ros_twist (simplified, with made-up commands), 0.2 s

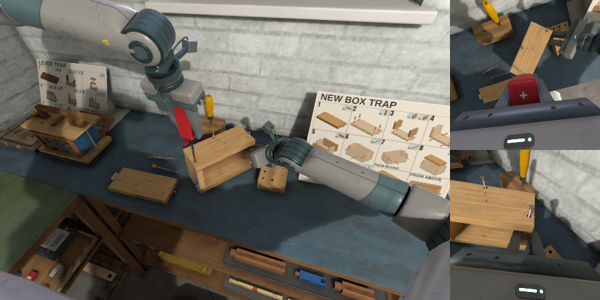R 693 -49 67, 53 61 -59, 75 -66 0, 19. L 538 73 258, 24 -3 -97, -15 -99 -1, 42. Base. Camera 131 -166 636, 67 24 -70, 30 -95 -4

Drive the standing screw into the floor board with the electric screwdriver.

right_twist: {linear: {x: 0.004, y: 0.000, z: -0.003}, angular: {x: 0.00, y: 0.00, z: 0.00}}
right_gripper: {position: 0.000}
left_twist: {linear: {x: 0.008, y: 0.001, z: 0.125}, angular: {x: 0.00, y: 0.00, z: 0.00}}
left_gripper: {position: 0.033}
cmd_vel: {linear: {x: 0.000, y: 0.000}, angular: {z: 0.00}}
